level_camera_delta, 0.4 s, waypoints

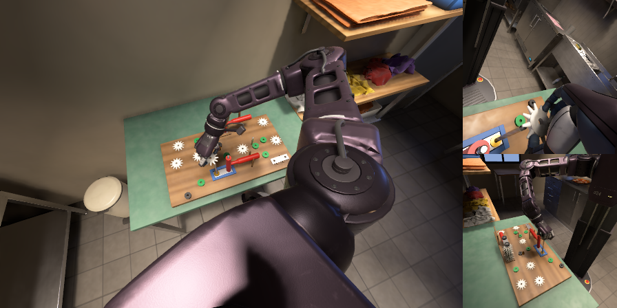R -77 539 271, -1 100 1, -60 1 -80, 24, tips 13 14 90, 13 65 91, 5 36 58, -8 34 51, -18 34 46. Base. Head -39 62. Camera 711, 0 88 47, 100 0 0

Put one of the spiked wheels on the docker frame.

R512509503499499499498t500501499i500498500m500500500r500500500l500500500
